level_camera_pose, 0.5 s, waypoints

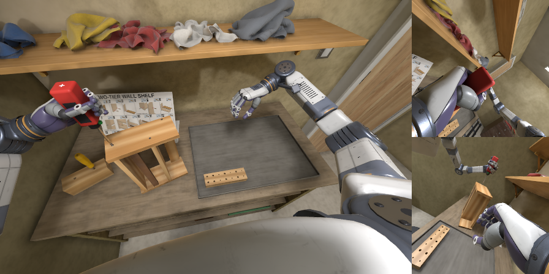R 144 425 446, -33 90 -28, -90 -40 -20, 30, tips 15 24 124, 21 69 125, 4 69 126, -12 70 122, -28 72 109. L -266 226 275, 98 -11 -17, -16 11 -98, 0, tips 20 -41 118, 21 -54 120, 6 -43 118, -11 -42 111, -27 -60 110. Base. Head -14 52. Camera 737, 0 79 62, 100 0 0
R536606362467590472410460480030t500500500i500500500m500500500r500500500l500500500 L433557319598489483484511402000t500500500i500500500m500500500r500500500l500500500 B500500500 E500500

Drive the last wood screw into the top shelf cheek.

R536606362467590471410461480031m500501500 L433559319597487482483509402000t500462475i499520492m500502499r500501499l505504499
